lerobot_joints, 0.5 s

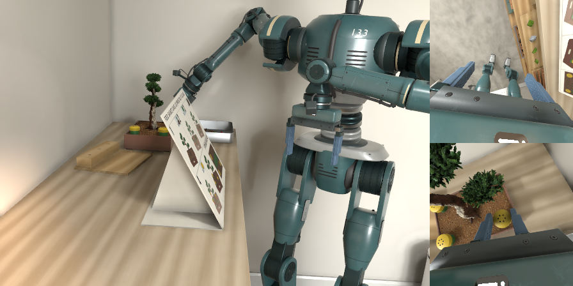R joints 69 142 -118 114 31 -23 84, 55 -683 974, 26 -56 -79, -91 -42 0, 38. L joints 72 27 -80 116 -104 98 -94, 360 59 1019, 0 0 -100, 0 -100 0, 110. Torso joints 498. Base. Camera 1340 447 1317, -79 -55 -26, -58 81 5
{"right_j1.pos": 69.2, "right_j2.pos": 141.7, "right_j3.pos": -118.4, "right_j4.pos": 113.9, "right_j5.pos": 30.6, "right_j6.pos": -23.4, "right_j7.pos": 84.4, "right_grip.pos": 35, "left_j1.pos": 72.2, "left_j2.pos": 27.4, "left_j3.pos": -80.0, "left_j4.pos": 116.0, "left_j5.pos": -103.6, "left_j6.pos": 98.2, "left_j7.pos": -93.7, "left_grip.pos": 100, "t1.pos": 497.7, "forward.pos": 0.0, "left.pos": 0.0, "turn_left.pos": 0.0}

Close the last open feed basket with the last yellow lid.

{"right_j1.pos": 69.6, "right_j2.pos": 141.1, "right_j3.pos": -119.2, "right_j4.pos": 112.5, "right_j5.pos": 30.8, "right_j6.pos": -22.7, "right_j7.pos": 84.4, "right_grip.pos": 32, "left_j1.pos": 72.2, "left_j2.pos": 27.4, "left_j3.pos": -80.0, "left_j4.pos": 116.0, "left_j5.pos": -103.6, "left_j6.pos": 98.2, "left_j7.pos": -93.7, "left_grip.pos": 100, "t1.pos": 497.7, "forward.pos": 0.0, "left.pos": 0.0, "turn_left.pos": 0.0}
